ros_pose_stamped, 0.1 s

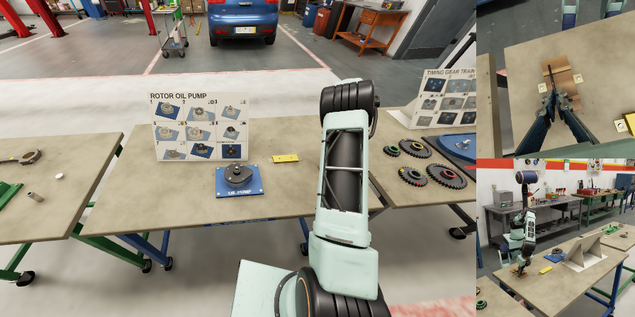R 535 -158 32, -42 -12 -90, -29 96 1, 5. Base. Head 12 48. Camera -3 151 600, 66 14 -74, 21 -98 0
pose: {position: {x: 0.5348, y: -0.1583, z: 0.0322}, orientation: {x: 0.146, y: -0.964, z: 0.029, w: 0.220}}
gripper: {position: 0.0048}
base: {forward: 0.0000, left: 0.0000, turn_left: 0.000}
head: {pan: 0.208, tilt: 0.837}

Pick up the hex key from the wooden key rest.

pose: {position: {x: 0.5356, y: -0.1571, z: 0.0347}, orientation: {x: 0.147, y: -0.964, z: 0.028, w: 0.220}}
gripper: {position: 0.0000}
base: {forward: 0.0001, left: 0.0000, turn_left: 0.000}
head: {pan: 0.206, tilt: 0.836}
